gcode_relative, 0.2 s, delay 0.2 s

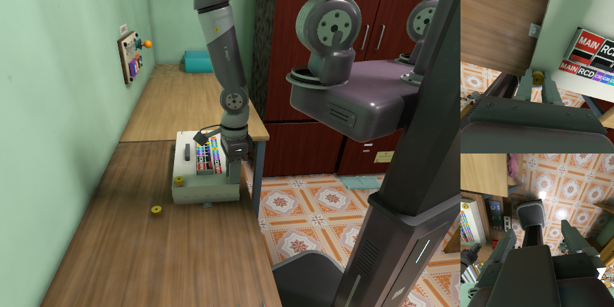R 388 -144 370, 0 0 -100, 0 -100 0, 94. L 147 343 74, -1 -1 -100, 97 -23 0, 23. Base. Camera -372 630 502, 75 -40 -52, -46 -89 2

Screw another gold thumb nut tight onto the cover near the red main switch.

T2 G91 G1 X0.1 Y0.0 Z0.0 A0.0 B0.4 C-0.3 S37.7
